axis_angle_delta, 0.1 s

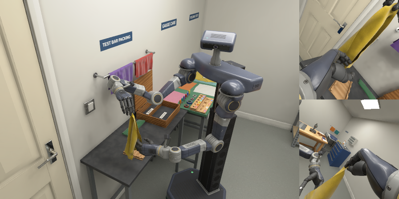R 586 17 1217, -6 58 -81, -8 81 59, 0, tips 11 48 123, 22 48 125, 2 56 128, -13 47 122, -27 49 109. L 525 15 997, -1 -98 -17, -100 1 -1, 29, tips 15 -25 124, 21 -69 125, 4 -69 125, -13 -70 122, -28 -72 109. Base. Camera 901 944 1831, -36 -80 -48, -91 41 1

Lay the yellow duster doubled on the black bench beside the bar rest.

right thumb: 1.0 3.4 -2.0; index: -0.4 -2.2 -1.1; middle: 0.3 -1.7 -0.9; ring: 0.0 0.0 0.0; little: 0.0 0.0 0.0
left position: 0.2 0.0 0.2; gripper: 2.4; thumb: 0.0 -0.6 -0.1; index: 0.0 0.4 -0.1; middle: 0.0 0.2 0.0; ring: 0.0 0.7 0.0; little: 0.0 0.7 0.0
base: 0.0 0.0 0.0
